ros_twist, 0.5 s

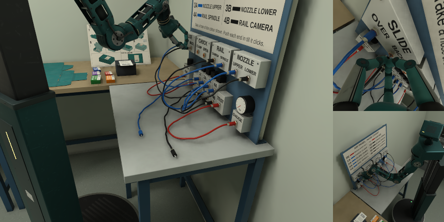R 608 -134 236, 51 -50 -70, -35 -86 36, 0, tips 0 -11 151, 0 0 145, -10 6 151. Base. Camera -360 -697 444, 73 50 -46, 57 -82 2

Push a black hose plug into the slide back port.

twist: {linear: {x: 0.021, y: -0.016, z: 0.002}, angular: {x: 0.00, y: 0.00, z: 0.00}}
gripper: {position: 0.014}
thumb: {thumb_x: 0.000, thumb_y: 0.004, thumb_z: -0.005}
index: {index_x: -0.007, index_y: -0.003, index_z: -0.005}
middle: {middle_x: 0.004, middle_y: -0.002, middle_z: -0.006}
cmd_vel: {linear: {x: 0.000, y: 0.000}, angular: {z: 0.000}}
